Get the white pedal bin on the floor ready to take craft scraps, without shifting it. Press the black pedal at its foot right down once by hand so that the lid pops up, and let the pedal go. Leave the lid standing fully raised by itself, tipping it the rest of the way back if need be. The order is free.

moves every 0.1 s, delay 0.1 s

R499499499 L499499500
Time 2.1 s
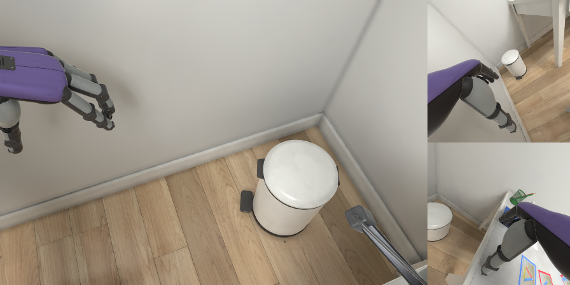C559 R580638263500600500594500535168t526482716i537682718m507683719r478684713l451681680e501588139 L417657350500600500406500465168t526518716i537318718m507317719r478316713l451319680e266604317

Lt512493502i500494498m500498500
Lt564454501i503474488m500484498r499493498l500499499
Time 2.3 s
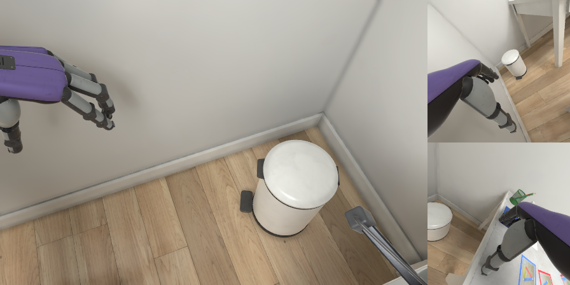C559 R580638263500600500594500535168t526482716i537682718m507683719r478684713l451681680e501588139 L417657350500600500406500465168t529517717i537316718m507317719r478316713l451319680e266604317

Lt600402476i506451471m500460492r498479493l495492495
Lt585360441i509442458m500440479r494449475l489482488
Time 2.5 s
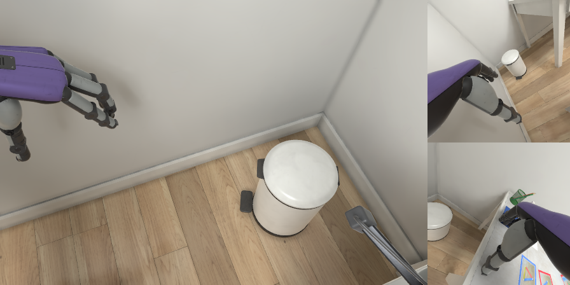C559 R580638263500600500594500535168t526482716i537682718m507683719r478684713l451681680e501588139 L417657350500600500406500465150t595472716i540294708m507297717r477307710l450320680e266604317

Lt514354419i507460467m501438465r493450471l482468473
Lt466398439m501467477r494460470l485473474
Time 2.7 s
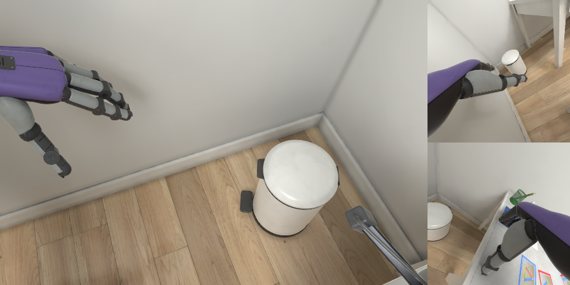C559 R580638263500600500594500535168t526482716i537682718m507683719r478684713l451681680e501588139 L417657350500600500406500465086t638368659i545260683m507251697r472267690l440303669e266604316

Lt467455474i501492491m501482483r497484486l491485484
Lt484490496i501494493m500496496r499495495
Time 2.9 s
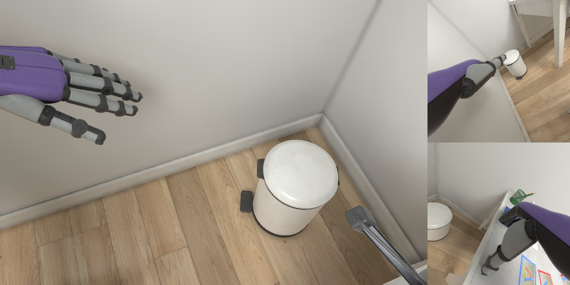C559 R580638263500600500594500535168t526482716i537682718m507683719r478684713l451681680e501588139 L417657350500600500406500465048t605323633i546258681m508238685r470251676l433291657e266604316

Lt493506511i503508506m500547530r501522518l498502501
Lt486521523i505523519m500648527r506599537l504543524
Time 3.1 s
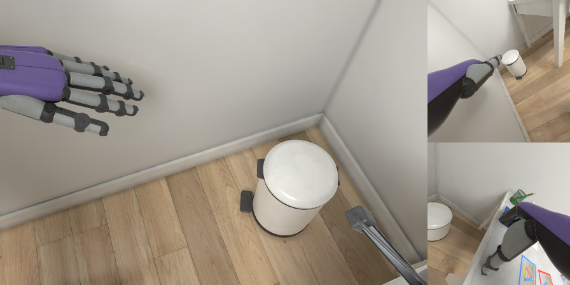C559 R580638263500600500594500535168t526482716i537682718m507683719r478684713l451681680e501588139 L417657350500600500406500465044t600324637i547261683m508247693r470257681l432292658e266604317

Lt473531527i504539526m501685454r511668490l520616511
Lt463527518i503529517m502628400r511650417l529635450
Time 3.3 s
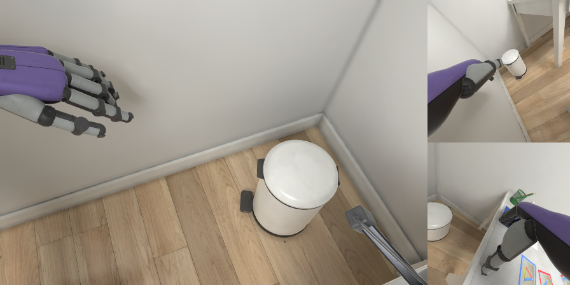C559 R580638263500600500594500535168t526482716i537682718m507683719r478684713l451681680e501588139 L417657350499600500406499465000t586343657i550288704m508390703r477362709l442349684e266604318

Lt472518507i501514506m501541411r506573395l518586417
Lt486508500i501503500l512523438
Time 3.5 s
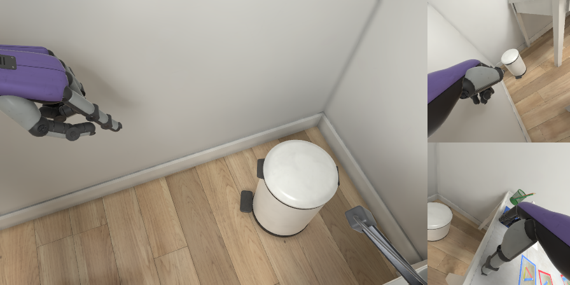C559 R580638263500600500594500535168t526482716i537682718m507683719r478684713l451681680e501588139 L417657350499600500406499465000t561357664i550307714m509431623r482437623l458436622e266604317

Lt497505501i500501499m500498488l504500480
Lt499502501i500498498m500499496r500499495l502498491
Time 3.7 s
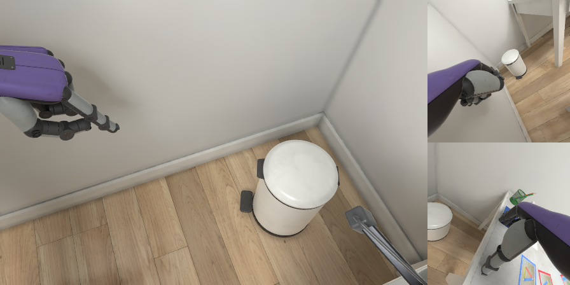C559 R580638263500600500594500535168t526482716i537682718m507683719r478684713l451681680e501588139 L417657350499600500406500465000t558360664i550312716m509430614r483435605l461436602e266604317

L504510499501499498500t500502501i500496497l501498493
R499498500 L511525498502497497500t500502500i501494497l500498496
